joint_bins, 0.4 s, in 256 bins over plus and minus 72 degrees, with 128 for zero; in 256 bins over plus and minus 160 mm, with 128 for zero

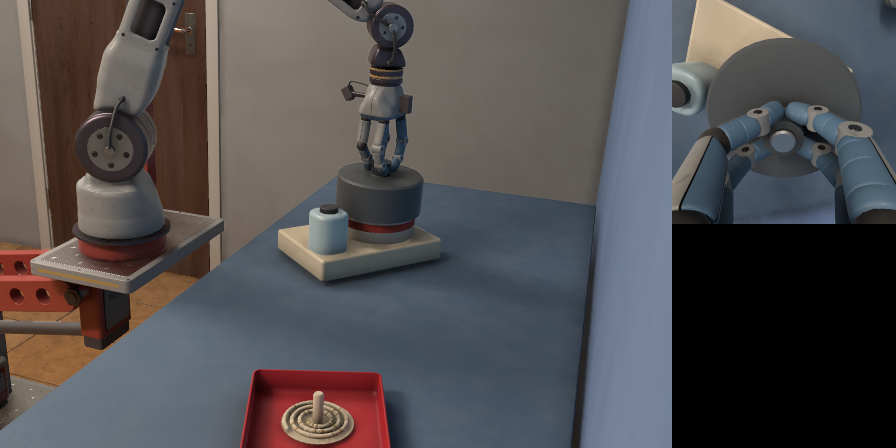R joints -24 15 111 0 55 -53, 745 193 177, -1 0 -100, 23 97 0, 1, tips 19 -7 146, 18 10 145, -18 16 146, -18 -17 146. Torso joints 311. Camera 1111 -1124 551, -30 89 -34, 94 34 4

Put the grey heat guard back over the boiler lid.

128 132 132 128 119 128 0 128 128 128 128 127 128 128 128 128 128 129 128 128
